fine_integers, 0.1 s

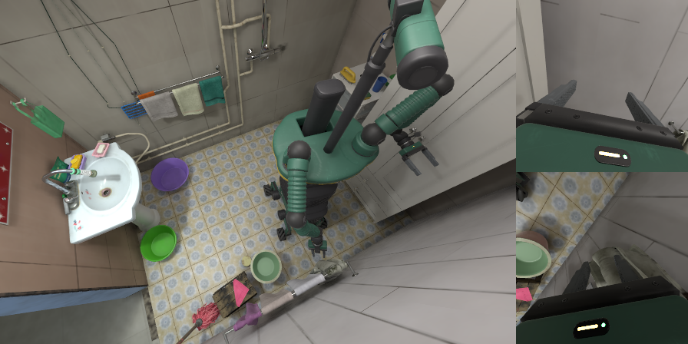R 498 -96 600, 45 13 -88, 37 87 32, 54. L 262 473 1102, 98 19 -10, 18 -98 -4, 110. Base. Camera 521 -530 2070, -43 13 -89, 27 96 1
49833,-9641,60006,6138,26301,3323,5440,26209,47284,110245,-22119,-1622,-20002,11000,0,0,0

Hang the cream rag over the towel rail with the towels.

47536,-10207,62266,6108,26228,3319,6140,26190,47257,110261,-22115,-1613,-19994,11000,1,-1,0
